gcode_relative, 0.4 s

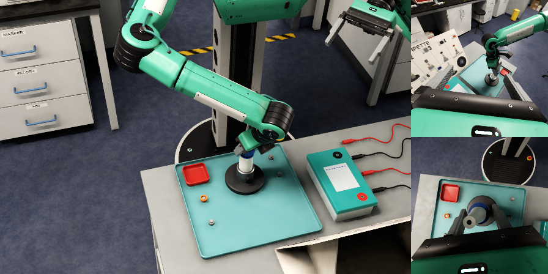R 538 -144 149, -44 -17 -88, -36 93 0, 55. L 512 107 421, 54 -68 -49, -79 -61 -3, 110. Camera 1448 -444 1191, -67 14 -73, 20 98 0

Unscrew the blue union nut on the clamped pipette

T1 G91 G1 X0.4 Y-0.9 Z-0.3 A0.3 B0.3 C-44.0 S54.9
T2 G91 G1 X0.1 Y0.0 Z0.0
